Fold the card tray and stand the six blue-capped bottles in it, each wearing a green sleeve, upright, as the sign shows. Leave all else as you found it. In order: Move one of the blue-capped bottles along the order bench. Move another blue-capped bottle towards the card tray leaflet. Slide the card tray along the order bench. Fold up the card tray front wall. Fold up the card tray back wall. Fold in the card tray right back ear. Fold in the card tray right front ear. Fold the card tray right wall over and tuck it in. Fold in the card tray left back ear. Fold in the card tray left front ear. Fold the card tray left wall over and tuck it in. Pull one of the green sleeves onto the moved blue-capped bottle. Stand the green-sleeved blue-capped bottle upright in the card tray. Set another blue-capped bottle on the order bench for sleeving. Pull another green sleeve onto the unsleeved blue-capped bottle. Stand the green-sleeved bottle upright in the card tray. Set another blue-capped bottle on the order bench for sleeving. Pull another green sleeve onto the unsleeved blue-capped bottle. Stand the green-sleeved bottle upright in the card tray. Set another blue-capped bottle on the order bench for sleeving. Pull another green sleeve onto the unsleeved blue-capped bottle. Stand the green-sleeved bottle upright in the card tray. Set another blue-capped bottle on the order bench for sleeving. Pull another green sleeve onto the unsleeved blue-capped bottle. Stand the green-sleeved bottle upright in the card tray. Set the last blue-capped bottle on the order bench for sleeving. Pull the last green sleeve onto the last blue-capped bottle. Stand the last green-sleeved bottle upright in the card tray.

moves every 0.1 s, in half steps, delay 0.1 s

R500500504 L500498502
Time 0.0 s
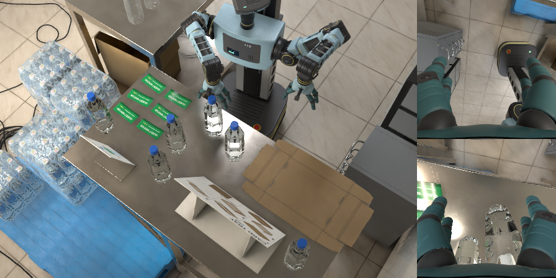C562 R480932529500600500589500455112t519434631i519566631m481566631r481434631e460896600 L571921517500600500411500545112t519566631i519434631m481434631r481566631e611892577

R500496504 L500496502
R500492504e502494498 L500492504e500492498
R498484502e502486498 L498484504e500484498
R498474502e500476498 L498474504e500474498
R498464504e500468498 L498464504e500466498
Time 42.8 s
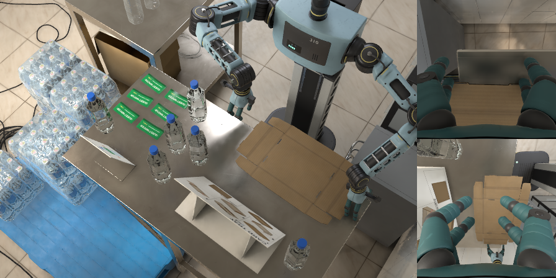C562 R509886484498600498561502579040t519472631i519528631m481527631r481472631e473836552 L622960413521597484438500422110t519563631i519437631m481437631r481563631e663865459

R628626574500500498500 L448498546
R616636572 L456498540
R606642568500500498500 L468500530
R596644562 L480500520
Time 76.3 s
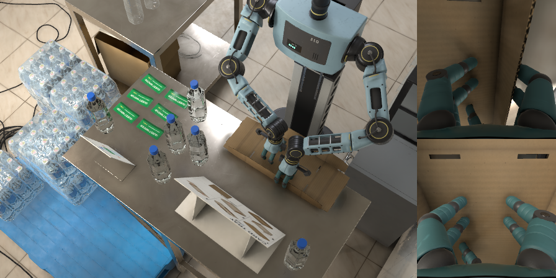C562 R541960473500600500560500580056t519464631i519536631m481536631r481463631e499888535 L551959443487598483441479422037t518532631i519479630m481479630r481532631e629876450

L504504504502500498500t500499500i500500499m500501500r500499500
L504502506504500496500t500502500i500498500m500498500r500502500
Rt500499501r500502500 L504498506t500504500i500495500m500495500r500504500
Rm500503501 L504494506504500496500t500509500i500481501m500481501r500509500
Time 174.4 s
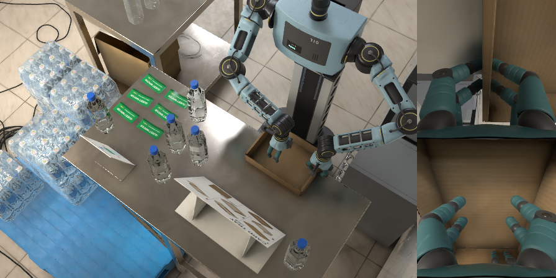C562 R546948471501600499561501579064t518463632i519543632m481539631r481460631e499884532 L586958451500600500421500561003t519509626i519490627m481490627r481509626e654867454

R492406512t500501500i500496500m500498501r500502500 L486502470
R488404520t500498501i500496500m500501501 L484502466
R484396530t500495501e466456504 L482502464
R478390542 L482502464
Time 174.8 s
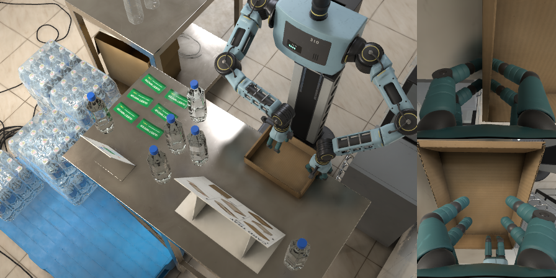C562 R545932473501600499561500579054t518466631i519536631m481533631r481467631e495878532 L585958447500600501421500561003t519509626i519490627m481490627r481509626e652867454

R472388556 L484502464
R464388566e444444526 L484502468
R458390576e434428536 L490502478
R452394586e430416546 L494502488t500490495i500520489m500521488r500478486
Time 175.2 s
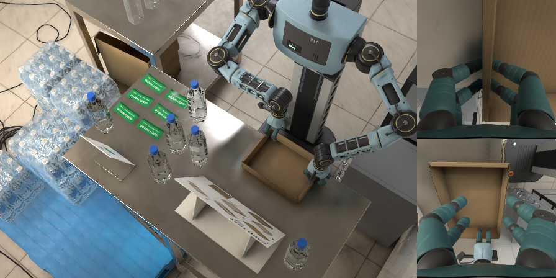C562 R541915479501600498561501579056t518464631i519536631m481535631r481464631e488872534 L582958441500600501421500561003t519509626i519490627m481490627r481509626e649868452

R450398594e426406560 Lt500498499i500505498m500505498r500494497
R446404602e434414568 Lt500501500i500499500m500499500r500501500
R446410604e436426578 Lt500501500i500498500m500498500r500502500
R444416604e442426590 Lm500499500
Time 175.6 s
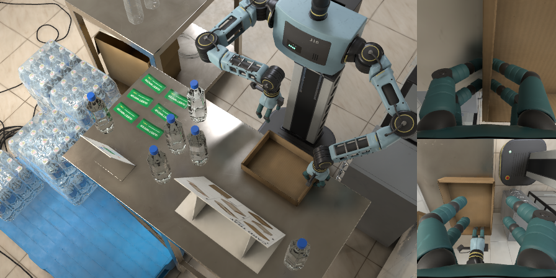C562 R534900493501600498561501579056t518464631i519536631m481535631r481464631e476859543 L582958440500600500421500561006t519511626i519489627m481488627r481510627e648868452

R446426604e450442592
R448432602e456458594 L500498502t500499500i500502500m500502500r500498500
R452440598e466470590 L500494502m500502499
R454448590e472476588 L498482502t500501500i500499500m500499500r500501500
